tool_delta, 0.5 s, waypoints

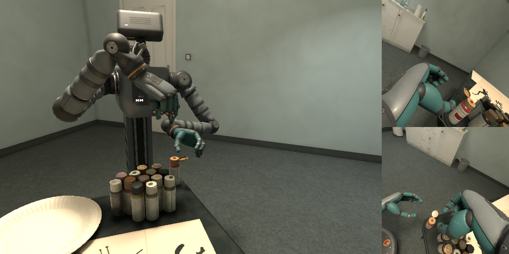R -72 147 598, 4 96 28, 97 3 -24, 15, tips 15 26 124, 15 68 126, 7 43 74, -10 40 66, -21 39 60. L -5 286 684, -5 27 -96, -99 12 9, 48, tips 15 -15 124, 21 -78 125, 4 -78 125, -12 -79 122, -28 -81 110. Camera 1090, 1 29 96, 100 -2 0

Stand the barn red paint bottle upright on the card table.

R500500500500500500499t500500500i500499500m500500500r500500500l500500500 L503495495500500500501t500501500i500499500m500500500r500500500l500500500
